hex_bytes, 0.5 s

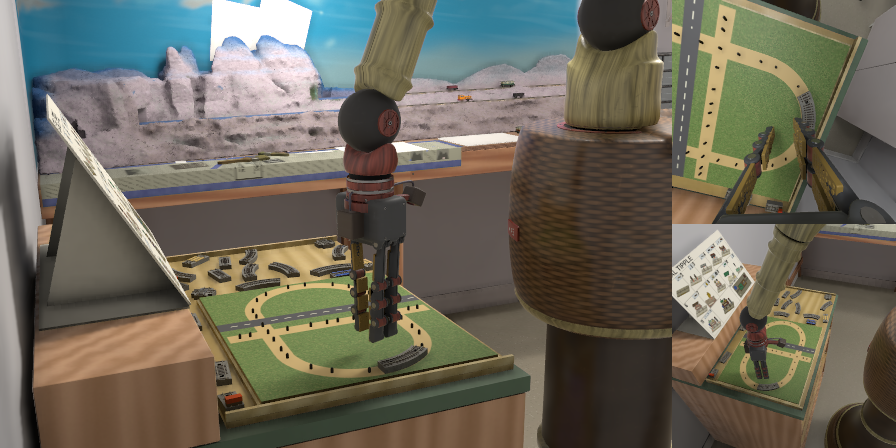R 41 393 972, 0 100 -1, 65 -1 -76, 31. Base. Camera 468, -1 25 97, 100 3 0

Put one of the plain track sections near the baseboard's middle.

5D92717F78207D29A0865800800800
